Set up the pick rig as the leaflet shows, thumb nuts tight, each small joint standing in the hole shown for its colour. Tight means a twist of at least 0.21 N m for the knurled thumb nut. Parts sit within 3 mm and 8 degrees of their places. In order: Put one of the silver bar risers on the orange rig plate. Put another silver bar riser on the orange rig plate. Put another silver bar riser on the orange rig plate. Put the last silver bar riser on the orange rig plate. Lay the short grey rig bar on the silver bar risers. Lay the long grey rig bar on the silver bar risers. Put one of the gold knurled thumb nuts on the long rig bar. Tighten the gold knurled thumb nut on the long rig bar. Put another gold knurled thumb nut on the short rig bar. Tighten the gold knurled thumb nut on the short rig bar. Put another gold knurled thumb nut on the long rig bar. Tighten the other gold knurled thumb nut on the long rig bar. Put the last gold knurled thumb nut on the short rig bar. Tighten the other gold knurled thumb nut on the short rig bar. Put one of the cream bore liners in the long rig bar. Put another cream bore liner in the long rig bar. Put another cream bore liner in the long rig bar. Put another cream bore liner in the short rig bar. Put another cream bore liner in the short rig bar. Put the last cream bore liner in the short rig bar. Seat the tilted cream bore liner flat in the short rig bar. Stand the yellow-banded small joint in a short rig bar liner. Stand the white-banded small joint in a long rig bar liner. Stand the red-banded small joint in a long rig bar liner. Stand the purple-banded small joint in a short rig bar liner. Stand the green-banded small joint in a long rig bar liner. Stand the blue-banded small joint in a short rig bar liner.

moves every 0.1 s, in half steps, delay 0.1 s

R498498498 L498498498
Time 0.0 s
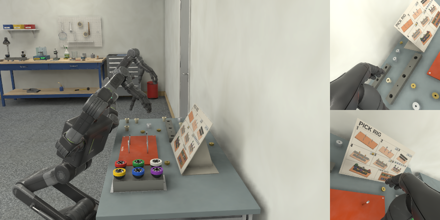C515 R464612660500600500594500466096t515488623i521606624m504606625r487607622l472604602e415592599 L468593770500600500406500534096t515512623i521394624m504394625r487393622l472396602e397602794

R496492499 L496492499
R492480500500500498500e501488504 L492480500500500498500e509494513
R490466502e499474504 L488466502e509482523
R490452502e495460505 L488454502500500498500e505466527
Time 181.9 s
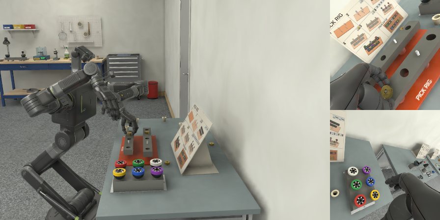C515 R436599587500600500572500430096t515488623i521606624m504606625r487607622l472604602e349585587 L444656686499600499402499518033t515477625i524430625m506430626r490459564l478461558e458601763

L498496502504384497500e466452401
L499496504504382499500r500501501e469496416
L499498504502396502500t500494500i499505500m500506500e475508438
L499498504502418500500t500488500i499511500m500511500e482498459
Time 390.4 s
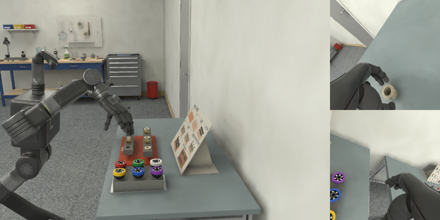C515 R453598532500600500591500459096t515488623i521606624m504606625r487607622l472604602e372585502 L430669760499600500450500414037t515479624i524428625m506427625r490460566l479461560e347600768

Lt501500500i500501500m500501500
Lt501494498i500501499m500501499r500500499l500499499
Lt502487496i499503498m500503498r500500497l500500497
Lt501483495i499506498m500506497
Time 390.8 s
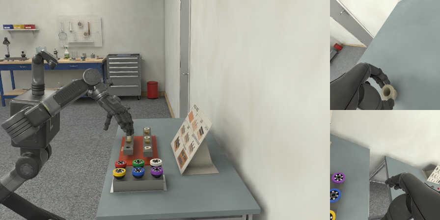C515 R453598532500600500591500459096t515488623i521606624m504606625r487607622l472604602e372585502 L430670760500600500450500414030t515476625i524432625m506431625r490460566l479461559e347600768

Lt501486496i499507498r500500497l501500497
Lt501486496i499509498m500509497r500500497l501499497
Lt501486497
L498498498r500500497l500500498
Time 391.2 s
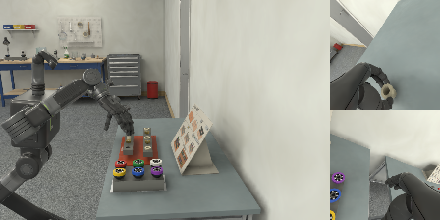C515 R453598532500600500591500459096t515488623i521606624m504606625r487607622l472604602e372585502 L430670760500600500450500414026t515473624i524432625m507432624r491460561l479460555e347600768

Lm499508498r500500497l500500498
L500498498
hold
Lm500507498r499499498l500499498
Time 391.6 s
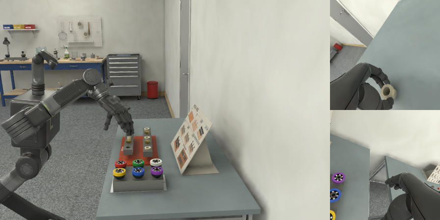C515 R453598532500600500591500459096t515488623i521606624m504606625r487607622l472604602e372585502 L430670760500600500450500414026t515474624i524433625m506432625r491460559l479460553e347600768

L498496500
L498490500
L498478500500500498500t501485496r500498499l500499499
L500458498500504498500
